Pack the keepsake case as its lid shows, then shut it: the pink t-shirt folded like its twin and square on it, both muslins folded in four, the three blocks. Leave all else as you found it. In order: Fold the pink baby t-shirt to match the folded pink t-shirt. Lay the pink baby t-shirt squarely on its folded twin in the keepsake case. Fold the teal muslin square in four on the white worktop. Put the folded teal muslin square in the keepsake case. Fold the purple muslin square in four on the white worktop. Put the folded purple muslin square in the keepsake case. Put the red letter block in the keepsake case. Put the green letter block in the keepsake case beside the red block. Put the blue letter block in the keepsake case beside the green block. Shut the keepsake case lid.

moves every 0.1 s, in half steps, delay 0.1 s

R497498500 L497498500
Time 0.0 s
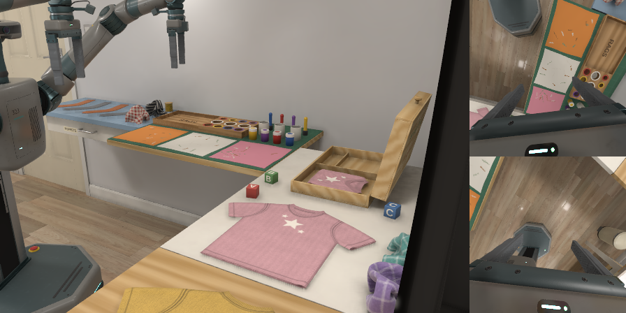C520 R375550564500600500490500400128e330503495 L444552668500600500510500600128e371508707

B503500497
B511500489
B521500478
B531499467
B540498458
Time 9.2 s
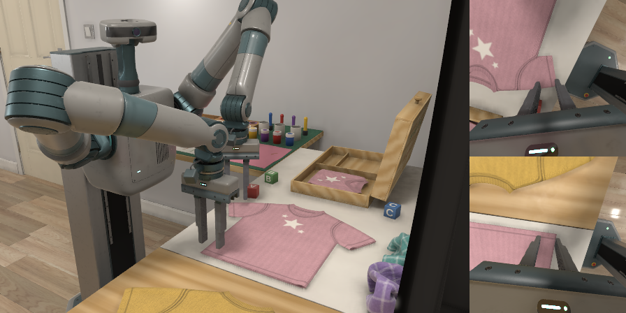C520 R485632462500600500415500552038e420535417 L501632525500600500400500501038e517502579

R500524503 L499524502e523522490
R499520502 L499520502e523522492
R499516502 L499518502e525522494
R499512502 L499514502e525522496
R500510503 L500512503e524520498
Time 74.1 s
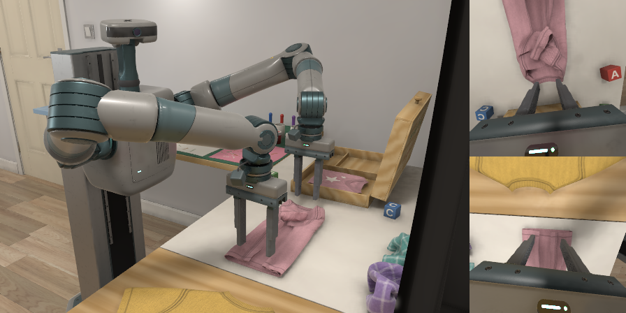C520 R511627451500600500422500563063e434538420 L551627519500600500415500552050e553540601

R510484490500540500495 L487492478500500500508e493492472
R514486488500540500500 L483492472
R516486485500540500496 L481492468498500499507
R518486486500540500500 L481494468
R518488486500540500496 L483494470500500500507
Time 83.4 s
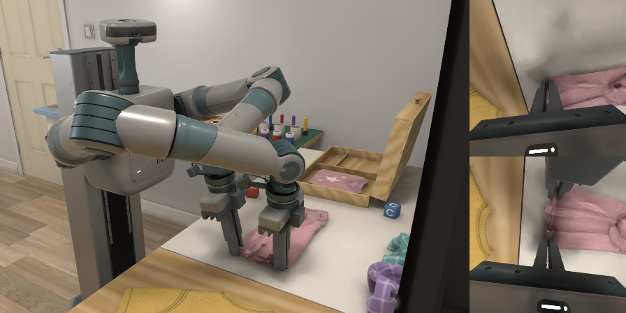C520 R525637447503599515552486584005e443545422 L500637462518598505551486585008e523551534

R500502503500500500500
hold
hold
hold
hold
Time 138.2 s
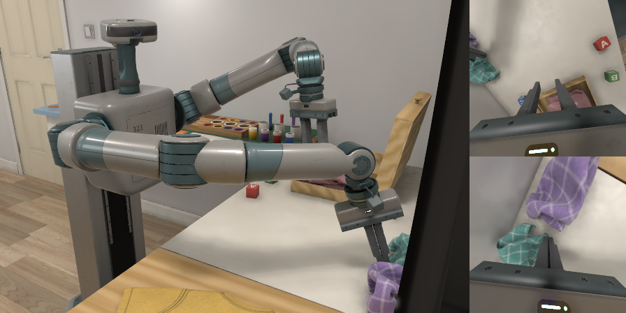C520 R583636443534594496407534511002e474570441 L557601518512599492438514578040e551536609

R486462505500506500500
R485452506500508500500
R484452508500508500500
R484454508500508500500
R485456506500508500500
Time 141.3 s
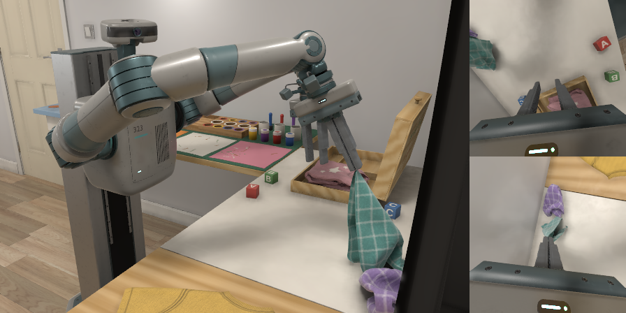C520 R562577453544588479421548537001e452529438 L557601518512599492438513578040e551536609

R459436504496510492500
R458436503496510492500
R456436502496510492500
R459438502496510492500
R460440503496508492500
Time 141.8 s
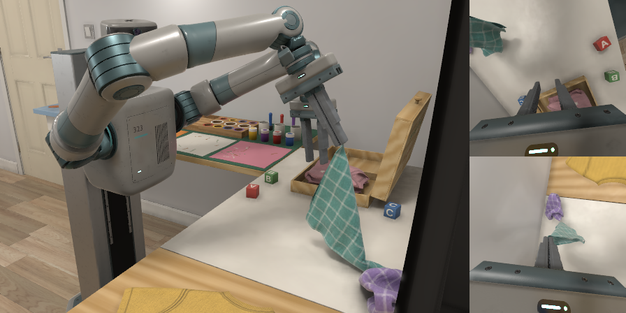C520 R554563454547584473427554541001e444521438 L557601518512599492438513578040e551536609

R462442501494506491500
R462444501494504488500
R461444498492502487500
R461446498492500487500
R462448497493500490500
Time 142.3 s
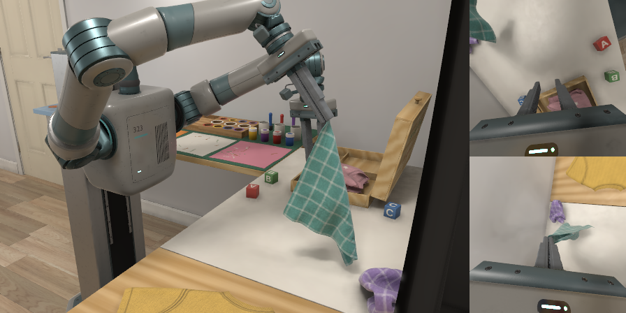C520 R546551454553578468433562541001e435516436 L557601518512599492438513578040e551536609

R462448497493500490500
R464450495492500487500
R464454495492500487500e458484493
R474466498
hold
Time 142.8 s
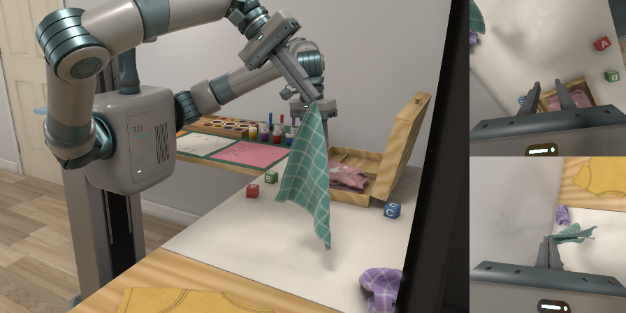C520 R538541453560571464439570537001e426512435 L557601518512599492438513578040e551536608

hold
hold
hold
hold
hold
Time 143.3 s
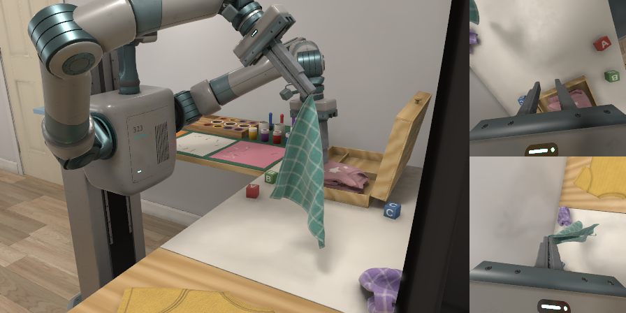C520 R537540453560571463439570537001e425512435 L557601518512599492438513578040e551536608

hold
hold
R497498500
hold
hold
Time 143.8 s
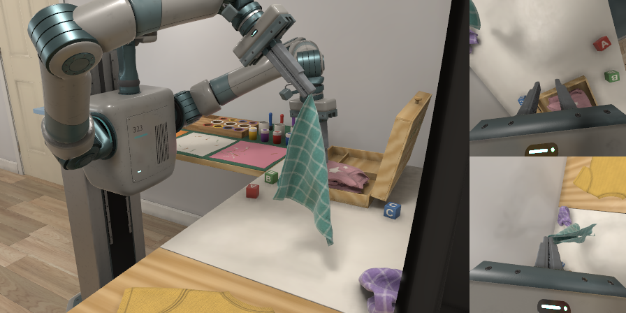C520 R537540453560571463439570537001e425512435 L557601518512599492438513578040e551536608

hold
hold
hold
hold
hold
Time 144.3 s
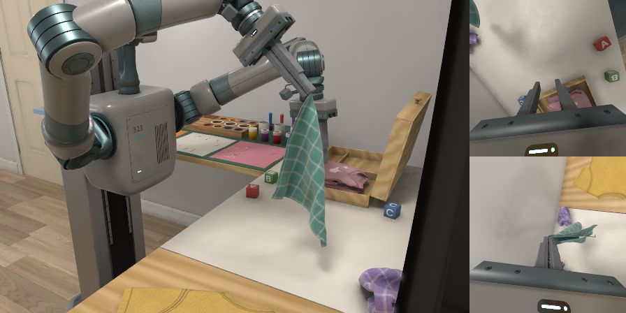C520 R537540453560571463439570537001e425512435 L557601518512599492438513578040e551536608

hold
hold
hold
hold
hold
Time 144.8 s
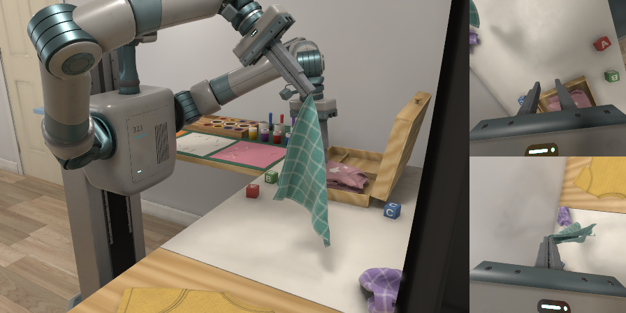C520 R537540453560571463439570537001e425512435 L557601518512599492438513578040e551536608

hold
hold
hold
hold
hold
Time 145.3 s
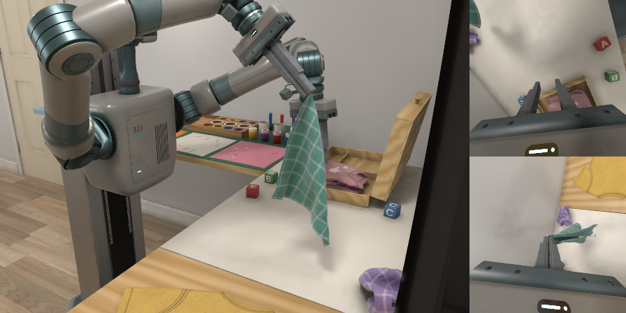C520 R537540453560571463439570537001e425512435 L557601518512599492438513578040e551536608

hold
hold
hold
hold
hold
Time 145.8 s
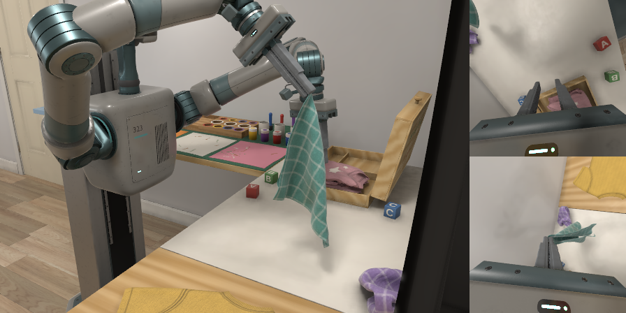C520 R537540453560571463439570537001e425512435 L557601518512599492438513578040e551536608

hold
hold
hold
hold
hold
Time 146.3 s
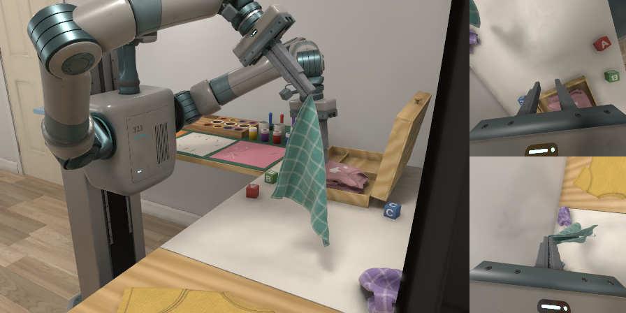C520 R537540453560571463439570537001e425512435 L557601518512599492438513578040e551536608

hold
hold
hold
hold
hold
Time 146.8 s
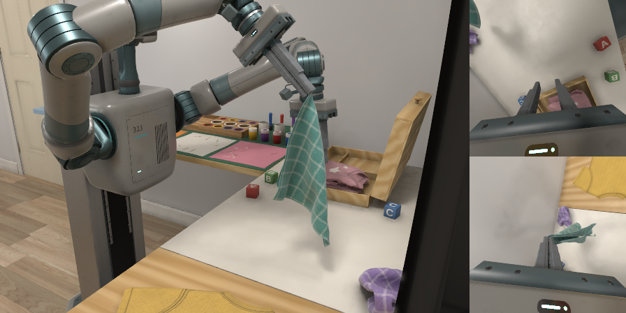C520 R537540453560571463439570537001e425512435 L557601518512599492438513578040e551536608

hold
hold
hold
hold
hold
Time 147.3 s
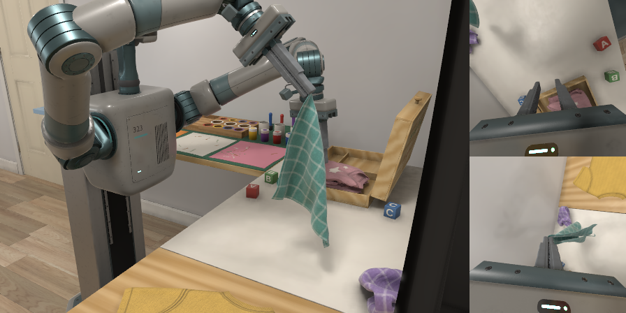C520 R537540453560571463439570537001e425512435 L557601518512599492438513578040e551536608

hold
hold
L482494497490490500500
L468490493481480498500e495490526
L457486490474474498500
L454484488471472498500
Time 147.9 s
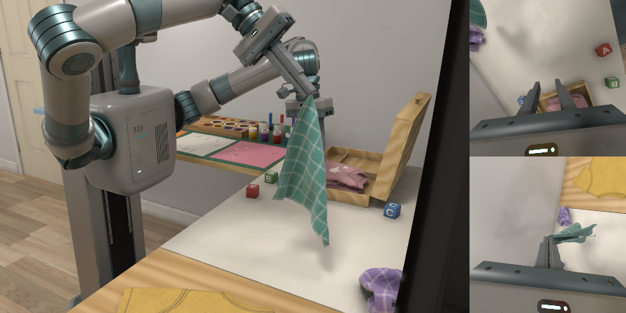C520 R537540453560571463439570537001e425512435 L553600517514598485432520570040e550534612

L456484485470470497500
L455486484470470497500
L456486482471470498500
L456486482470470500500
L458486479470470500500
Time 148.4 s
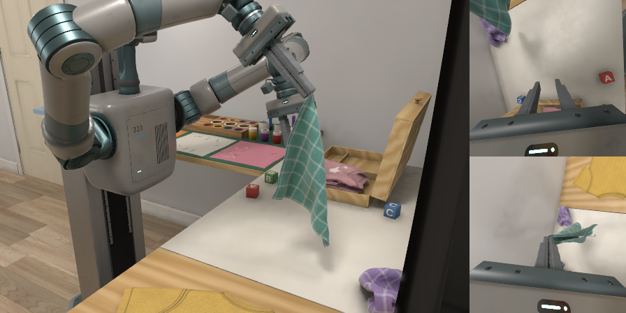C520 R537540453560571463439570537001e425512435 L544597513521592468419535547040e549532618

L458486476468470499500
L459486474470472497500e489480494
L460486473471472498500
L464486471471472498500
L466488469470470500500
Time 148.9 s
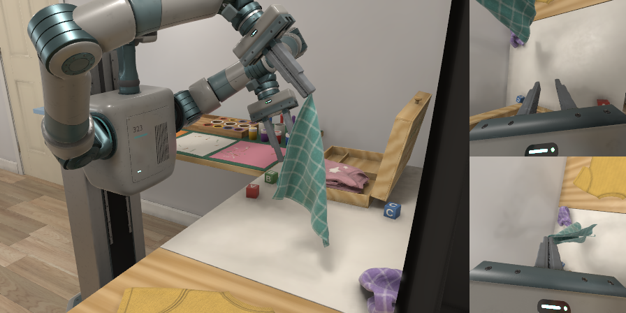C520 R537540453560571463439570537001e425512435 L535595508531583454412544519040e547528617

L467488468467472500500
L468486466465474504503
L469486464464474505500
L469486462462476507500e504506461
L469488462462476507500
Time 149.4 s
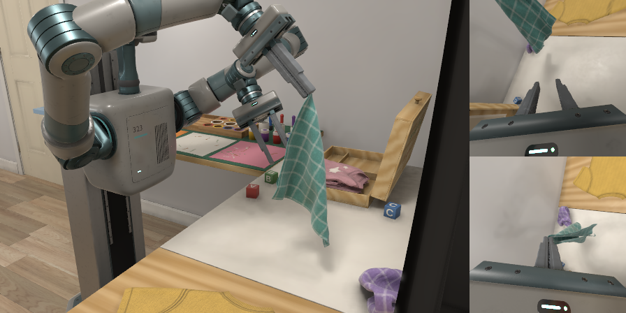C520 R537540453560571463439570537001e425512435 L529592500540570441410542489043e547527609

L467488460461476506500
L468488459461476506500
L467488458461476506504
L465488456461476506500e496516412
L466486455461476506500
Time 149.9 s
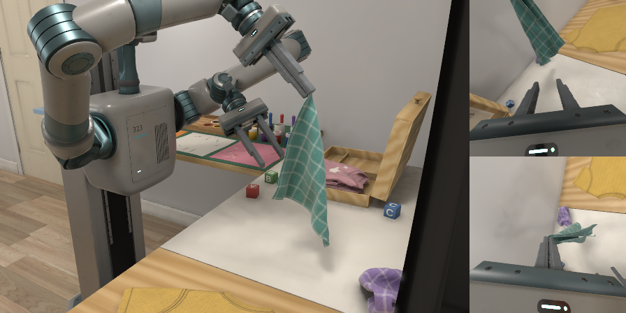C520 R537540452560571463439570537001e425512435 L522590491549554431413531462047e547530594

L466486455461476506500
L465488454462476507500
L466488452462476507500e475526389
L466488452461476506503e465524386
L466486452461476506500e451510388
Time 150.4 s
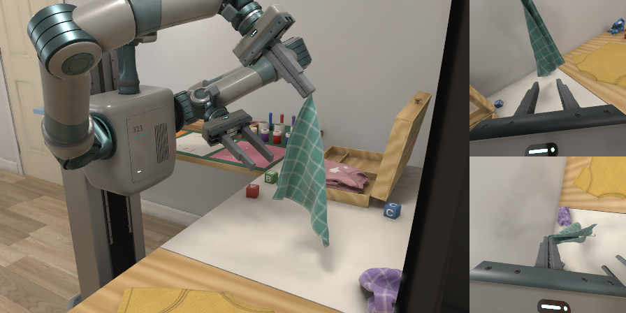C520 R537540452560571463439570537001e425512435 L515587480560536429421513440048e542534571

L468488453464478505500e442500397
L477490468475484504500e456494429
Le475498464
hold
L500498503498500499500
